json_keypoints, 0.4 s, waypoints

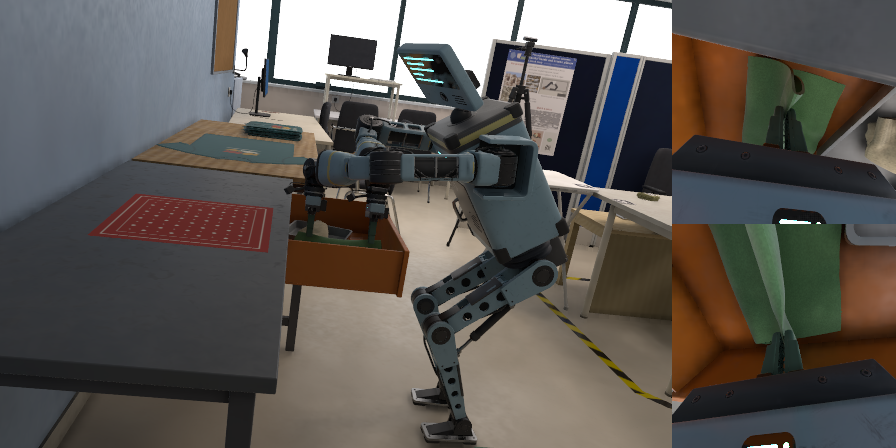R 396 93 87, 1 24 -97, -1 -97 -24, 4. L 601 94 88, 0 22 -98, -1 -98 -22, 4. Base. Camera 662 1810 618, -8 -96 -27, -99 5 13
{"right": {"points": [394.8, 64.1, 203.0, 396.1, 104.6, 89.4, 396.0, 81.3, 83.7]}, "left": {"points": [600.4, 67.3, 205.1, 600.7, 81.7, 85.3, 601.0, 105.3, 90.6]}, "base": [0.0, 0.0, 0.000]}

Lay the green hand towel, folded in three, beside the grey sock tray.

{"right": {"points": [392.9, 18.0, 171.3, 394.3, 62.6, 59.5, 394.1, 43.5, 53.6]}, "left": {"points": [598.6, 20.7, 173.4, 598.9, 44.0, 55.2, 599.1, 63.2, 60.7]}, "base": [0.8, -0.3, 0.000]}
